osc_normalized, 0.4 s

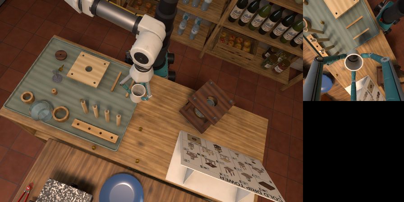R 558 -167 206, 0 1 -100, -10 99 1, 54, tips 0 -32 200, 29 17 200, -29 17 200. Base. Camera 952 -238 1037, -39 14 -91, 1 99 15

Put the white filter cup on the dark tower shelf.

[0.017, 0.562, 0.185, 0.011, 0.011, -0.023, 0.55, 0.000, 0.000, 0.000, 0.000, 0.000, 0.000, 0.000, 0.000, 0.000, 0.000, 0.000, 0.000]
